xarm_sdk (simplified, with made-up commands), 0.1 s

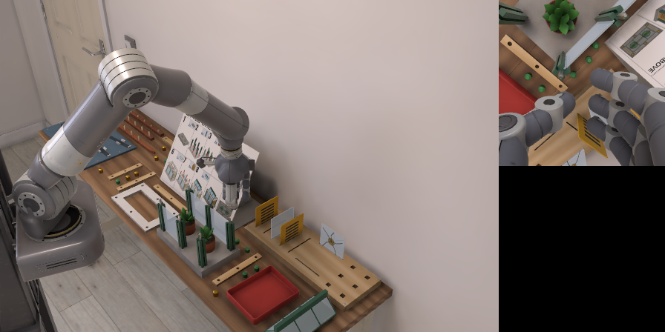R 557 76 1034, 4 8 -100, 45 89 9, 14, tips 0 -19 176, 30 17 178, 0 17 178, -30 17 178. Camera 189 -1141 2026, 27 78 -57, 94 -34 -2
arm.set_servo_cartesian([556.8, 75.7, 1033.6, 174.7, -0.4, 152.9])
arm.set_gripper_position(76)
arm.move_thumb(0.0, -19.4, 176.1)
arm.move_index(30.3, 17.1, 178.2)
arm.move_middle(0.0, 17.5, 178.3)
arm.move_ring(-30.3, 17.4, 178.0)

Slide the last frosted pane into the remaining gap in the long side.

arm.set_servo_cartesian([588.4, 76.7, 1022.1, 174.8, 0.2, 161.9])
arm.set_gripper_position(77)
arm.move_thumb(0.0, -19.6, 176.1)
arm.move_index(30.3, 17.2, 178.1)
arm.move_middle(0.0, 17.2, 178.1)
arm.move_ring(-30.3, 17.9, 177.8)
